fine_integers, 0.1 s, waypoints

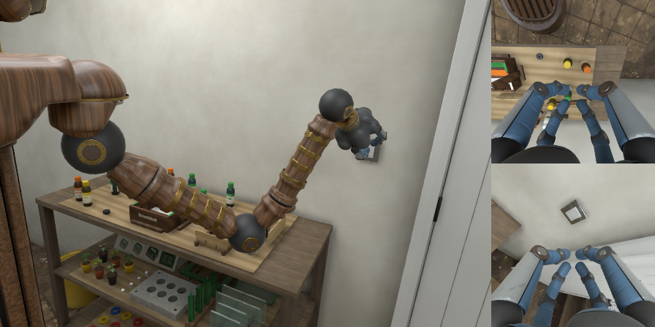R 673 -736 1271, 86 -21 -47, -10 -96 24, 22, tips 0 -21 179, 20 0 179, 0 20 179, -20 0 179. L 512 385 1128, 0 0 -100, -72 69 0, 27, tips 0 23 179, 23 0 179, 0 -24 179, -23 0 179. Base. Camera -372 -839 1497, 85 42 -30, 46 -89 5
67279,-73586,127056,24903,542,14398,2169,0,-2091,17890,2028,-13,17883,0,2038,17896,-2022,-14,17887,51227,38472,112846,12344,-28885,-37,2670,0,2279,17926,2325,0,17928,0,-2352,17917,-2327,-1,17928,0,0,0

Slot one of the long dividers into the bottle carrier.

68523,-70794,126815,25429,1200,14747,2145,0,-2123,17910,2058,-15,17898,0,2058,17907,-2052,-16,17902,51228,38500,112834,12408,-28857,-42,2618,0,2313,17918,2311,0,17930,0,-2283,17935,-2313,-1,17930,-30,31,-6
